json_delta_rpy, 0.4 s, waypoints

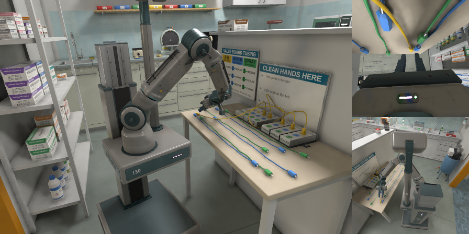R -49 458 754, -76 -3 -64, 5 -100 -1, 24. Base. Camera 884 -295 1193, -79 48 -37, 53 84 -5

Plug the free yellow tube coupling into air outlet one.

{"arm": {"position": {"x": -17.1, "y": 1.8, "z": -30.8}}}
